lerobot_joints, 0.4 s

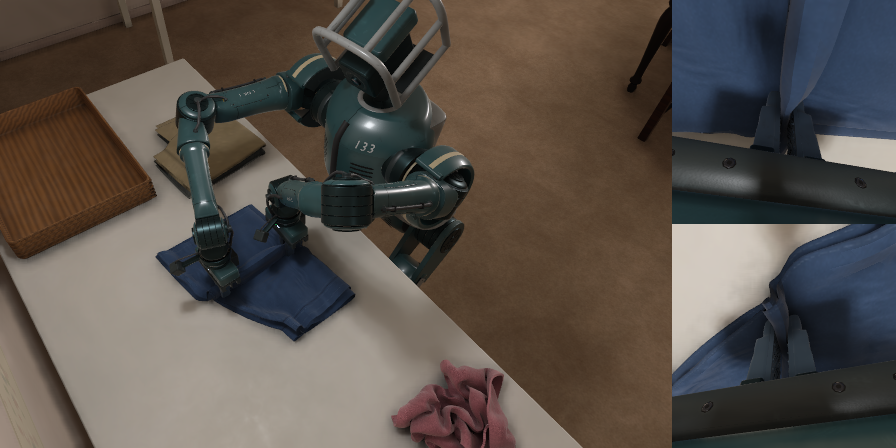R joints 99 8 -108 80 -79 75 -112, 483 7 799, 1 0 -100, 1 -100 0, 9. L joints 122 5 -123 121 107 -50 102, 295 -1 798, 1 -2 -100, 1 -100 2, 8. Torso joints 262. Base. Camera 727 709 1886, -41 -49 -77, -79 62 2
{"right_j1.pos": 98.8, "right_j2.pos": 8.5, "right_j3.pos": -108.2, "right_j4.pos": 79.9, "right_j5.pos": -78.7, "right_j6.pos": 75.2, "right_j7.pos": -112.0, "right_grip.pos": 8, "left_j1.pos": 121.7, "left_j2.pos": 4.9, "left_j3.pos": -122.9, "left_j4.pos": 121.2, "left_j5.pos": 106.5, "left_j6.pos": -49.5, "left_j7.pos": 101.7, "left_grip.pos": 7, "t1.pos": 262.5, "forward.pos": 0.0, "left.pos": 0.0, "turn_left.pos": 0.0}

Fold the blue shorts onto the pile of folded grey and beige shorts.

{"right_j1.pos": 101.8, "right_j2.pos": 9.3, "right_j3.pos": -105.9, "right_j4.pos": 80.5, "right_j5.pos": -76.3, "right_j6.pos": 78.4, "right_j7.pos": -112.4, "right_grip.pos": 4, "left_j1.pos": 125.2, "left_j2.pos": 7.2, "left_j3.pos": -119.5, "left_j4.pos": 121.7, "left_j5.pos": 112.1, "left_j6.pos": -53.3, "left_j7.pos": 98.5, "left_grip.pos": 4, "t1.pos": 261.9, "forward.pos": -0.1, "left.pos": 0.0, "turn_left.pos": 0.0}
